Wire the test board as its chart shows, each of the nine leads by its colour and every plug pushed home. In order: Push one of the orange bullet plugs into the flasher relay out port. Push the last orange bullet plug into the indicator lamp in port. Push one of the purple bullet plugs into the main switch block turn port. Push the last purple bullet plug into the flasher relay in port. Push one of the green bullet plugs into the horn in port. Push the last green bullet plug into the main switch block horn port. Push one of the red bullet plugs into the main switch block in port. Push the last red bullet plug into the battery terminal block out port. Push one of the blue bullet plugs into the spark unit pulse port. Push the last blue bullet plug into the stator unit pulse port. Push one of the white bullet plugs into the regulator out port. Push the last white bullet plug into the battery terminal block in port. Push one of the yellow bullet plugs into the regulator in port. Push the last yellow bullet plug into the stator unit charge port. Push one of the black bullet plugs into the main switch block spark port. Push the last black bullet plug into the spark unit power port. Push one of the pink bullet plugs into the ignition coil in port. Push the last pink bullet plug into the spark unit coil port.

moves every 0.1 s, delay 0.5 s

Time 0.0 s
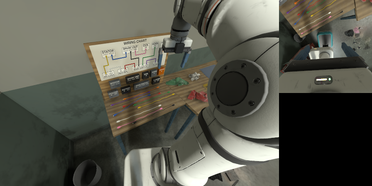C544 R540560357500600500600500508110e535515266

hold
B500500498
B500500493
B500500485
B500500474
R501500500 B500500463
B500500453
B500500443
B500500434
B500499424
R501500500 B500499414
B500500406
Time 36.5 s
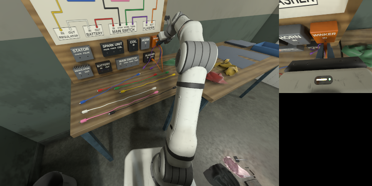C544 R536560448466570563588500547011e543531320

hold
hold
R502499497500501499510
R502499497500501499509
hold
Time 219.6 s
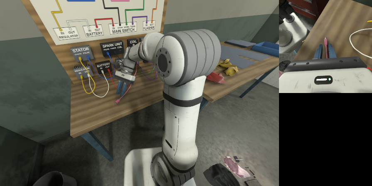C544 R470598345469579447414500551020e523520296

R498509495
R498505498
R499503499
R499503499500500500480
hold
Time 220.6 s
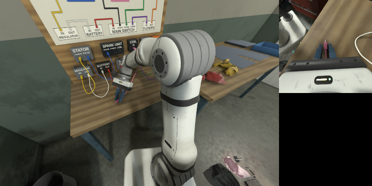C544 R467606340470579446412500548018e521521296

R507472511500511500500
R507474510500516500500
R506479507500519501500
R505484506500520501500
R505485506500519500500
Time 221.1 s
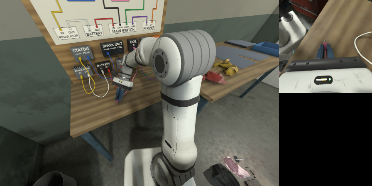C544 R468603341470579446413500549011e522520295

R505485506500519500500
R505486505500519500500
R505486506500520500500
R505486506500519500500
R506486506500519501500
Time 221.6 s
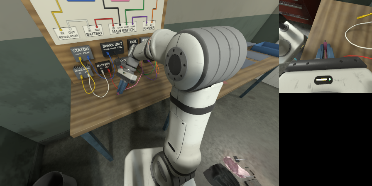C544 R471593345456578456429500570011e527518288

R506486506500519500500
R506486508500520500500
R505486509500520500500
R505486510500519500500
R505486511500519500500
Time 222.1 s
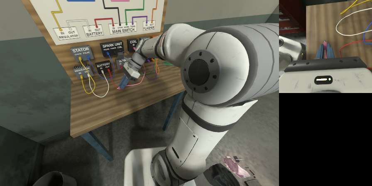C544 R473586349444578474457500590011e532515278

R504487513500519500500
R503488515501520501500
R503487517501520501500
R502487518500519500500
R501488521500519500500
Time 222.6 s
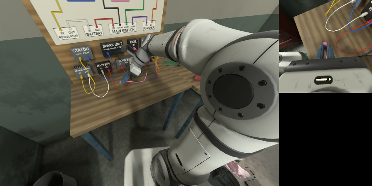C544 R476578353438578494491500600011e535515268

R501489523500519500500
R501489525501520500500
R499489527501520500500
R498490530501519500500
R497491533500519501500
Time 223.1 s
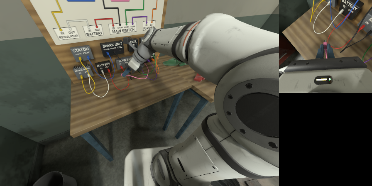C544 R478572361439578516526500597011e536515262

R496492535500519501500
R496491535500520500500
R496491536501520500500
R496492538501519500500
R494493537501517500500
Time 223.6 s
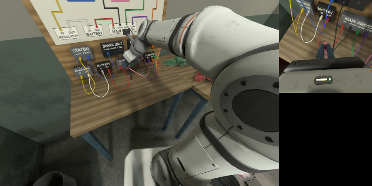C544 R478566374449578536557499582011e535515264

R491495536500513500500
R489498531500508501500
R490501526501504501500
R493501516501502500500
R497500507
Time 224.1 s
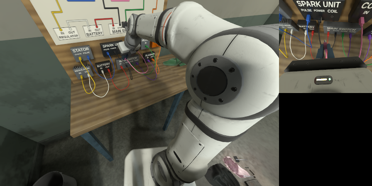C544 R476562393464578551581500558011e531515276

hold
hold
hold
hold
R498499504
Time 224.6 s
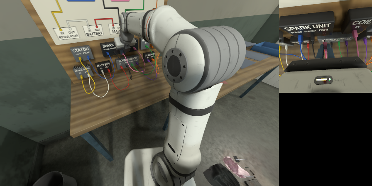C544 R471561407471577556589500546011e525518289

R496499509
R495499511
R496499510
R496498508501500501500
R496500508
R496499508
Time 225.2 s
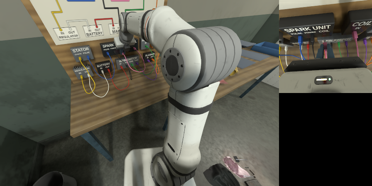C544 R471561408471577556589500546011e525518290

R495500510501500500500
R495500511502500501500
R495501511
R499500504501500500500
R501500500500500500500
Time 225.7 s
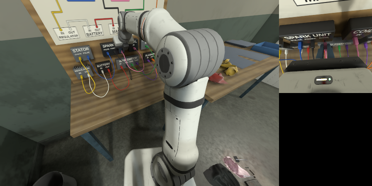C544 R468561413470577557589500546011e523520295

R501500499
hold
hold
R499501504501500500500
R497501509502500501500
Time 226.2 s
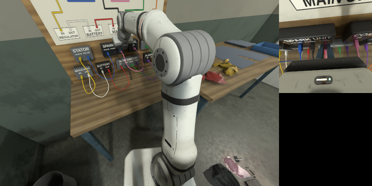C544 R467561415471578556589500546011e521521297

R496501510
hold
R498501507
R499501504502500500510
R499501504501500500509
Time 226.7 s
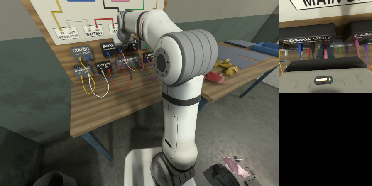C544 R467561415470577556589500546011e522521297

hold
hold
R501498498
R504493492
R508486485500501500540
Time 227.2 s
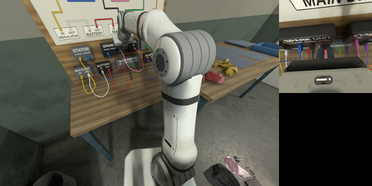C544 R467561415470578556588500547011e522521297

R513476475499501499540
R516469469497500499540
R518465465496500498540
R518464465495500497540
R518464464495500497500
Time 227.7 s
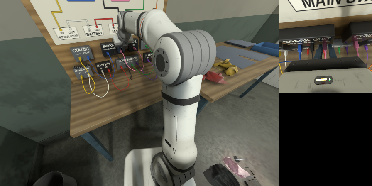C544 R468560414470577556588500547020e522520296

R518464465494500497500
R518465466494500497500
R516468469495500497500
R513475475496500498500
R509483483
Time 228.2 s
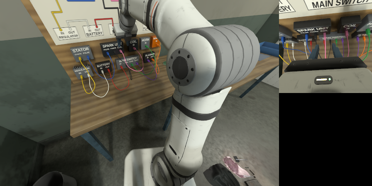C544 R476545399473580553589500546048e527517284

R504492492498500499500
hold
hold
hold
hold
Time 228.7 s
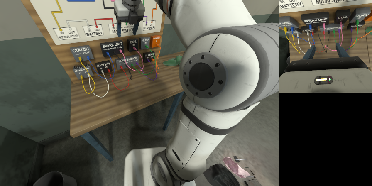C544 R484528383476586546589500546070e530515277

hold
hold
hold
hold
hold
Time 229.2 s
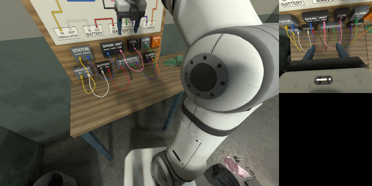C544 R485526381477587544589500546070e530515277

hold
hold
hold
hold
hold
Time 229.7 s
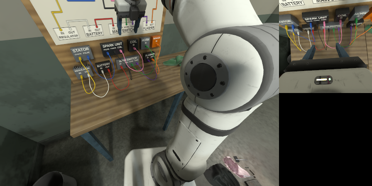C544 R485526381477587544589500546070e530515277

hold
hold
hold
hold
hold
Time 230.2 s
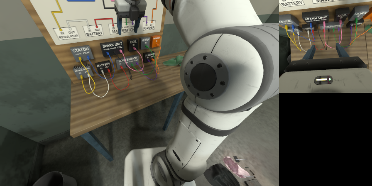C544 R485526381477587544589500546070e530515277

done
